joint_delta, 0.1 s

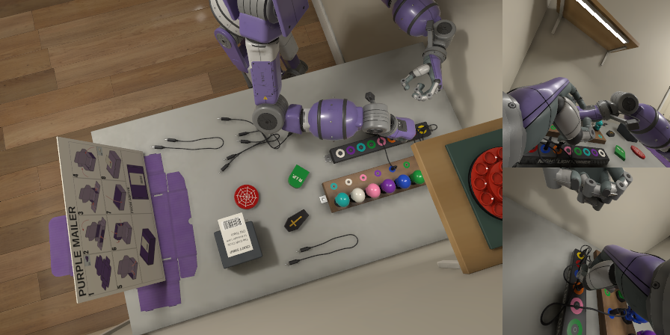R joints 42 27 -24 102 39 -66 -8, 524 -120 62, 9 5 -99, 81 58 10, 0, tips 35 66 102, 20 42 64, 5 40 64, -10 38 58. L joints 46 16 -25 85 106 -57 -15, 476 -56 190, -36 -88 -31, -80 46 -38, 10, tips 17 -29 106, 17 -66 107, 6 -43 74, -10 -40 66. Torso joints 468. Base. Camera 349 -693 1181, -12 20 -97, 83 56 1

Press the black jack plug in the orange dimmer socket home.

R484499494477503526482500t499500500i500500500m500500500r500500501 L499500500499500500499499t500501500i500500500m500500500r500500499 B500500500
